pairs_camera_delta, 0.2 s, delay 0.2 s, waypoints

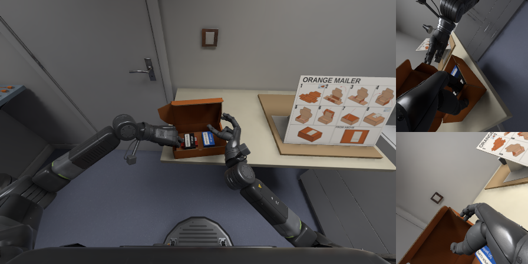R 78 -39 557, -66 -58 48, 75 -51 42, 67, tips 15 7 125, 24 91 125, 6 87 126, -10 41 66, -21 39 60. L -106 55 617, 11 31 95, -99 3 11, 7, tips 16 -35 124, 23 -58 125, 6 -57 125, -10 -43 56, -22 -42 51. Base. Camera 1446, 0 -64 -77

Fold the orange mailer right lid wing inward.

R: position x=+33 y=+22 z=-17 rotation rx=-3.2 ry=-3.5 rz=-10.0 grip=-11 thumb thumb_x=+0 thumb_y=+15 thumb_z=+0 index index_x=+0 index_y=+1 index_z=+0 middle middle_x=+0 middle_y=+5 middle_z=+0 ring ring_x=+0 ring_y=+0 ring_z=+0 little little_x=+0 little_y=+0 little_z=+0 | L: position x=+1 y=-1 z=-4 rotation rx=+0.1 ry=+0.1 rz=+0.1 grip=+12 thumb thumb_x=-1 thumb_y=+7 thumb_z=+0 index index_x=+0 index_y=-7 index_z=+0 middle middle_x=+0 middle_y=-9 middle_z=+0 ring ring_x=+0 ring_y=+1 ring_z=+2 little little_x=+0 little_y=+0 little_z=+0 | base forward=+0 left=+1 turn_left=+0.0
